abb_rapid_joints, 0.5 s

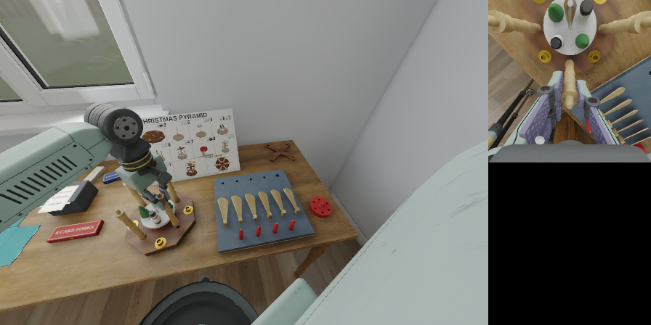R joints -65 105 70 125 66 97 88, 585 -4 197, -1 0 -100, 48 -88 0, 18. Torso joints 603. Base. Head -35 43. Camera 224 -47 598, 60 -42 -68, -57 -82 0
MoveAbsJ [-65.5,104.7,70.1,124.9,66.1,97.1,87.8], vmax, fine, tool0;
g_MoveTo 18.4;
Set_torso [602.7];
Set_base [0.0,0.0,0.0];
Set_head [-34.6,43.0];

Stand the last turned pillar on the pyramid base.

MoveAbsJ [-65.4,104.1,71.2,125.5,67.2,96.4,87.6], vmax, fine, tool0;
g_MoveTo 9.2;
